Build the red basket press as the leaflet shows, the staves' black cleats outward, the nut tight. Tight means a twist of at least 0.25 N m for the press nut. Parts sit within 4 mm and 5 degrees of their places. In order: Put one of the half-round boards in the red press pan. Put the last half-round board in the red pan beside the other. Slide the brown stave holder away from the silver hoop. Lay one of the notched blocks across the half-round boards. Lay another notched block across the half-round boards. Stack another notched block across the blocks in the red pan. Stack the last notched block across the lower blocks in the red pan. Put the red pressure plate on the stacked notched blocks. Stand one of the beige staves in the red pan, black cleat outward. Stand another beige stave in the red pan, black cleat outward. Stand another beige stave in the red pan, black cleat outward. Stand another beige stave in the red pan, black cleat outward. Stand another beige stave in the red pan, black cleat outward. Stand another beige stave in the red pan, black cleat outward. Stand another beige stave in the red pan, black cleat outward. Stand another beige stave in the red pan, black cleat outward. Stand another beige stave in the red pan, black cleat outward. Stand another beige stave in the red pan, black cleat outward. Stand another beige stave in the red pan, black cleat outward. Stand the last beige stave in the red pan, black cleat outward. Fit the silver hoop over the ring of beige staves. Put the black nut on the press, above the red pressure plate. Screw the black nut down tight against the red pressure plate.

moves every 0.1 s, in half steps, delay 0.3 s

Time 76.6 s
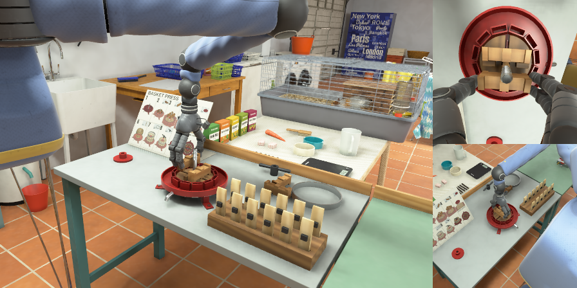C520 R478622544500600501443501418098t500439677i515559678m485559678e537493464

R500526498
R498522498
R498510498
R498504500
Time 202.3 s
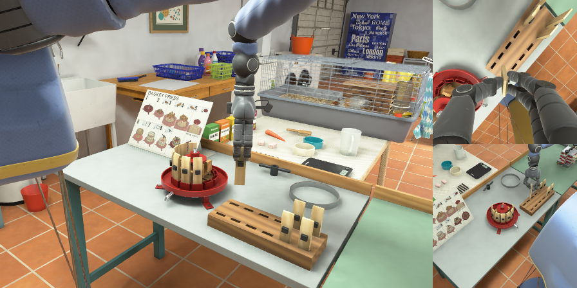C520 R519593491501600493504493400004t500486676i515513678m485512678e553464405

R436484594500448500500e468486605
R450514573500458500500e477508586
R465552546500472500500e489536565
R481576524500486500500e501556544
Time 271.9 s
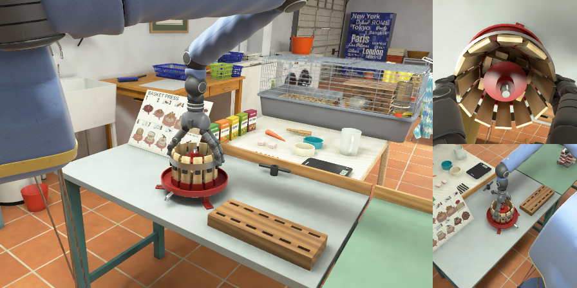C520 R483619540500600501594500466152t500399671i515600671m485600672e539478465

Rt500498499i500501500m500501500
Rt500497498i500502498m500502498
Rt500498498i500502498m500502498
Rt500493494i500508494m500507494
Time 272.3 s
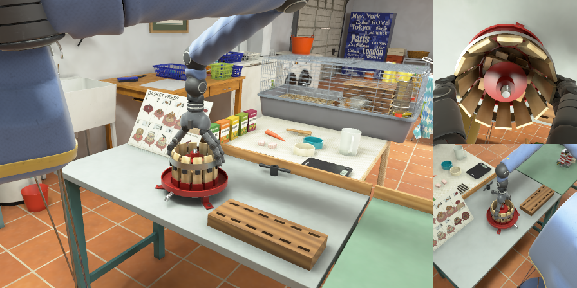C520 R483620540500600501594501466152t500397670i515602671m485602671e539479465

Rt500487488i500515490m500515490
Ri500511493m500512493
Rt500493494m500507496
R498498500t500499499
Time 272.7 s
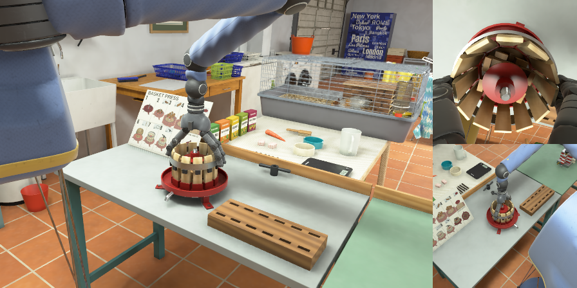C520 R483621540499600500594501466152t500392666i515607667m485607667e539479465

Rt500501501
Rt500501501
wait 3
R496492500t500507506i500491506m500491505
R498482500t500510509i500487508m500488508
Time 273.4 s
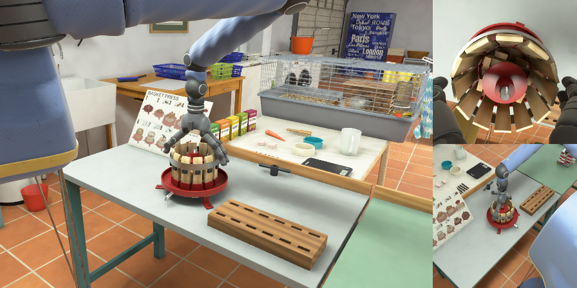C520 R483621540500600500594501466152t500383658i515616661m485616661e539479465

R498456502t500510509i500488508m500488508e501468490
R500432502500502500500t500511508i500490507m500489508e500454486
R511418507500508500500t500512508i500489507m500488508e503448476
R527424515500518502500t500512508i500489508m500488508e505458472
R553452528500532502500t500510506i500489506m500488506
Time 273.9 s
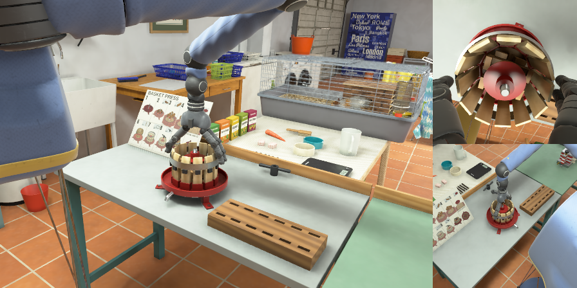C520 R483617540499600501594501466152t500391666i515606668m485606668e539476464

R578486541502546502500t500510504i500489504m500488504
R594516546502554504500t500509502i500486502m500488502
R603530551504560502500i500488501m500487501
R601538549504560500500t500504500i500488500m500489500
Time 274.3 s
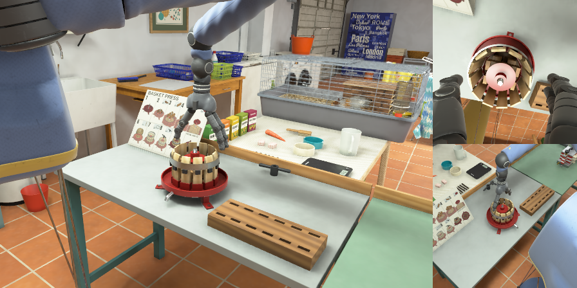C520 R490602543499600501589502454152t500404675i515594676m485594676e540467459

R601540549504562500500t500505500i500489500m500490500
R601540549504562500500t500510500i500489500m500490500e506558505
R601542549506560499500t500510500i500489500m500490500e501552510
R601542551506560497500t500510500i500489500m500490500
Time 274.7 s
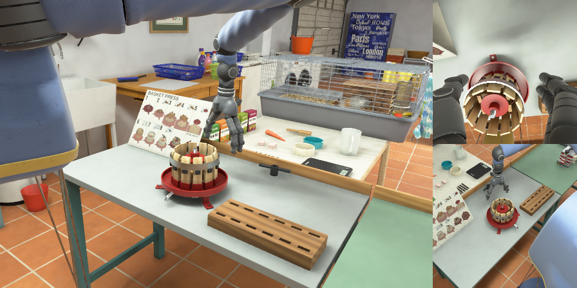C520 R511608554497600504562505422142t500414677i515579679m485578679e543477456

R601542551506562497500t500509500i500489500m500490500
R599540551506560497500t500509500i500489500m500490500
R599542551506560497500t500509500i500489500m500490500
R597544549506560497500t500509500i500489500m500489500
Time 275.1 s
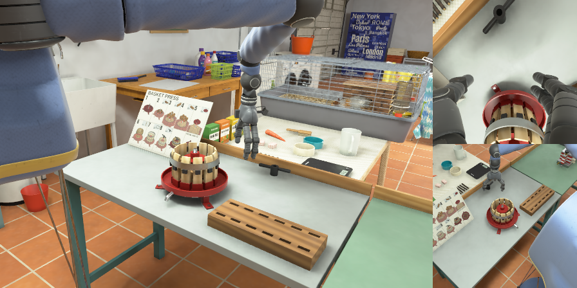C520 R533617565498600507522508403119t500425677i515565678m485566679e543488458

R590544546505556494500t500509500i500488500m500489500
R572540538505544494500t500509500i500488500m500489500
R547536529505532494500t500510500i500488500m500488500
R525524515502518496500t500510500i500488500m500488500
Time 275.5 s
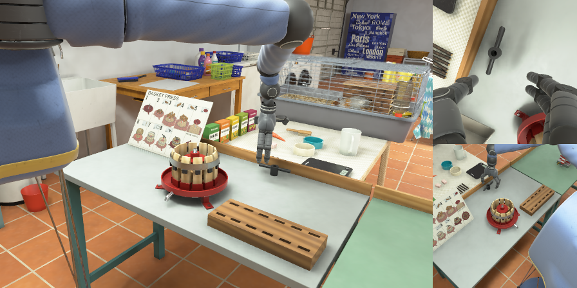C520 R555626575501599510478510403096t500435677i515552678m485554679e540500465

R507512507t500510500i500488500m500487500
R500504502t500511500i500494500m500494500
Rt500512500i500495500m500494500
R496498502500500498500t500512500m500496500
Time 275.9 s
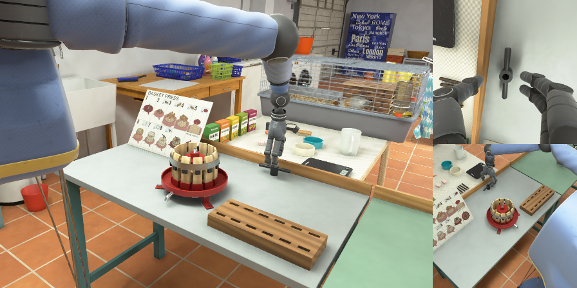C520 R567634582505599511454512412071t500447677i515539678m485541679e535509473

Rt500512500
Rt500508498i500493498m500491498
Rt500503500i500499500m500499500
Rt500502500
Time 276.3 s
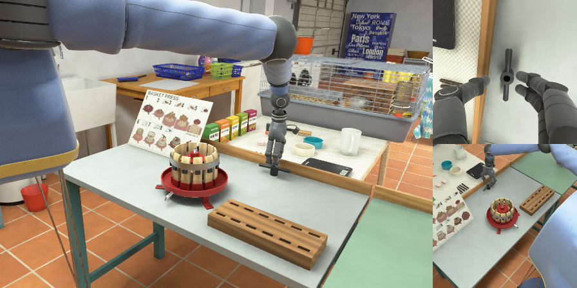C520 R567635582506599511454513412050t500460677i515531678m485533679e535510473

Rm500503500
hold
R494504499i500501500
R494512501
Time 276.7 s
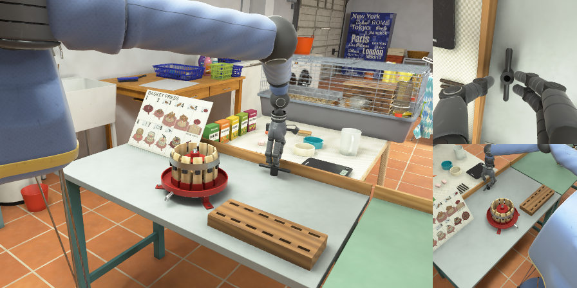C520 R567635582506599511454513412039t500467677i515528678m485529678e535510473

R494518501
R496518502
R496520500
R496520500
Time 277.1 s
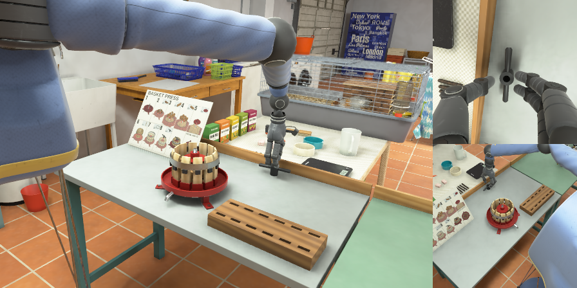C520 R567637582506599511454513412039t500468677i515530678m485530678e534511474

R496520500
R496516500
hold
R498498500
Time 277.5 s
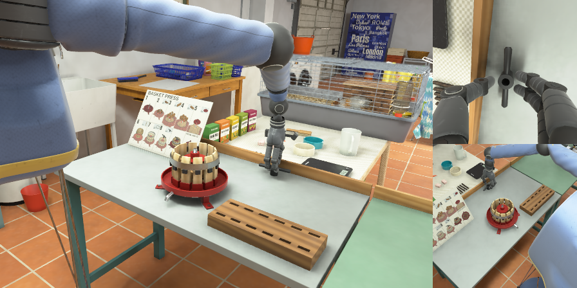C520 R567642582506599511454513412039t500468677i515530678m485530678e533514475

hold
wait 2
Rt500505500i500495500m500496500
hold
Rt500505500i500495500m500496500
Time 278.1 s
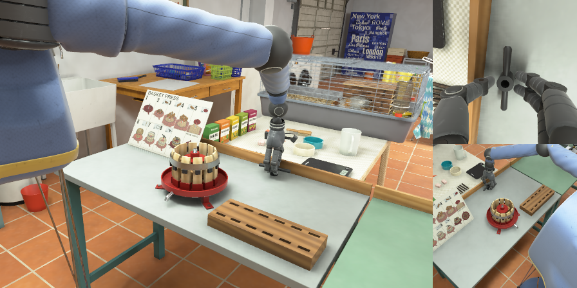C520 R567644582506599511454513412039t500468677i515530678m485530678e533516475

Rt500505500i500494500m500496500
Rt500505500i500495500m500496500
Rt500501500i500494500m500496501
Rt500500499i500499499m500496500
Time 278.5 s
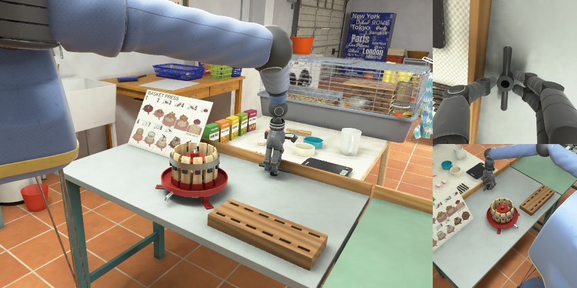C520 R567644582506599511454513412030t500473677i515525678m485526678e533516475

Rt500502499i500498499m500500499
Rt500516494i500490496m500492496
Rt500529488i500480492m500483493
Rt500537482i500472488m500475490
R496494500t500534483m500475490
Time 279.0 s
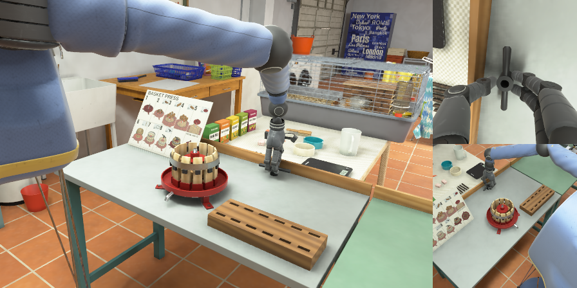C520 R567644582506599511454513412027t500473677i515522678m485523678e533516475

R494488497m500474490
R485472492t500532484i500471488
R469452487500502500500
R443434474
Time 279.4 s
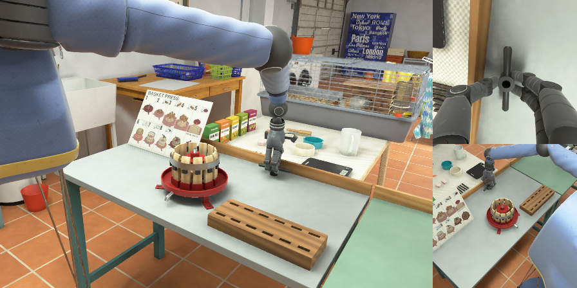C520 R567644582506599511454513412022t500478676i515522678m485523677e533516475

R422430461498504500500e529452455
R408426456
R400430453498504502500
R399432451498504502500
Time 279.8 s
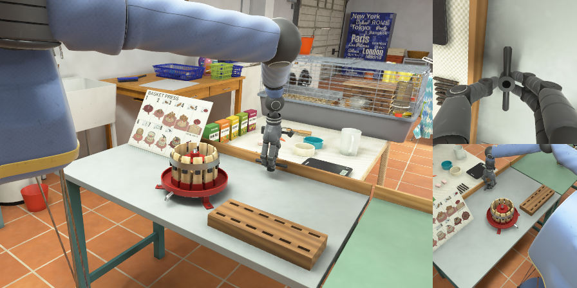C520 R561636579507599511453513413022t500478675i515522678m485523678e538510468

R399430451500504502500
R397428451500504502500
R397430451498504504500
R397432453498504504500e504464484
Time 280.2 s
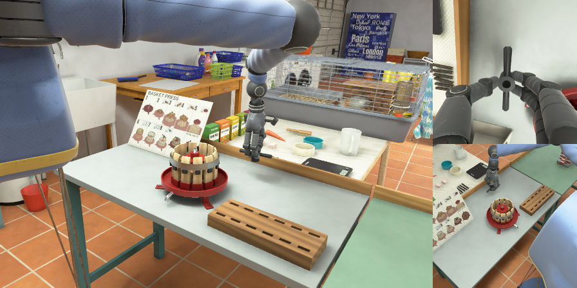C520 R541622569508599511451514414022t500478675i515522678m485523678e544500457

R395432452498504502500e501454492
R395442450498504502500e494434503
R391446450498506502500e491426507
R389466446m500473489e484430516
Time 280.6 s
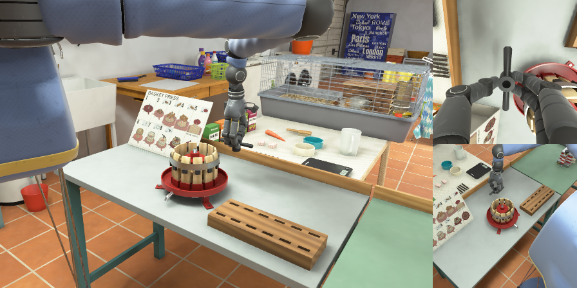C520 R520607558507599512448514416022t500478675i515522678m485523678e547492450

R393476448498504502500e484448518
R414488458498504502500e490480515
R435502469e495504513
R462506484e499510508
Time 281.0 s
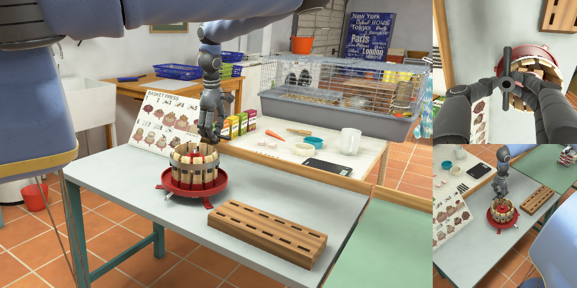C520 R498597547508599512445514417022t500478675i515522678m485523678e545477451

R483506494498502502500e502510502
Re502506498
R494498499
hold
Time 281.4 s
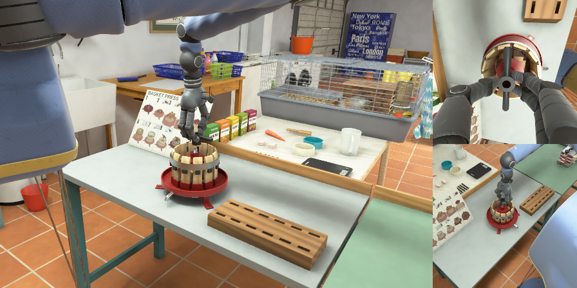C520 R484597540508599511444514418022t500478675i515522678m485523678e544475454

hold
hold
hold
hold
